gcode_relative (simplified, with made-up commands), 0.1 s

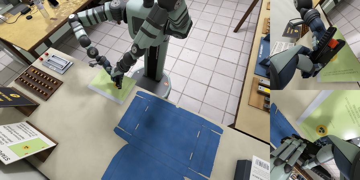R 409 -33 910, -2 100 -1, 5 -1 -100, 69, tips 13 -6 104, 17 75 106, 3 76 106, -11 78 102. L 437 -8 918, 0 7 -100, -45 89 6, 19, tips 13 -23 104, 17 -55 105, 4 -55 105, -10 -54 102. Base. Camera 773 344 1606, -39 -28 -87, -49 87 -6

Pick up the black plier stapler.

T1 G91 G1 X0.0 Y0.0 Z0.0 A0.0 B0.0 C0.0 S57.1
T1 M100 (index) 0.0 1.4 -0.3
T1 M100 (ring) 0.0 0.9 0.4
T2 G91 G1 X0.0 Y0.0 Z0.0 A0.0 B0.0 C0.0 S4.7
